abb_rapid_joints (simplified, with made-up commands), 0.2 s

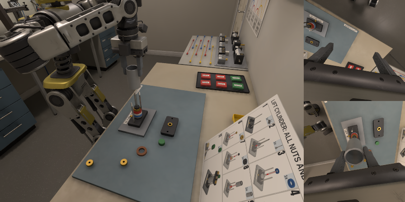R joints 92 62 -77 101 -86 104 -35, 434 -314 261, 0 0 -100, 97 -26 0, 47. L joints 113 8 -84 82 -69 102 -102, 402 -27 359, 0 0 -100, 0 100 0, 110. Torso joints 433. Base. Camera 553 -843 526, -8 80 -60, 100 7 -5
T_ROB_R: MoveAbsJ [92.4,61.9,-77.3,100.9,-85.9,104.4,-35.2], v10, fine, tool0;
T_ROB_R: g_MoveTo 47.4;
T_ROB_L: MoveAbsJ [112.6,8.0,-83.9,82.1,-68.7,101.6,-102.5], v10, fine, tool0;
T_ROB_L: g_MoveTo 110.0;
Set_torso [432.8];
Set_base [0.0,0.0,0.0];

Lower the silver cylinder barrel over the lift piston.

T_ROB_R: MoveAbsJ [91.4,63.3,-78.9,102.1,-86.7,102.1,-35.2], v100, fine, tool0;
T_ROB_R: g_MoveTo 37.3;
Set_base [0.1,0.0,0.0];
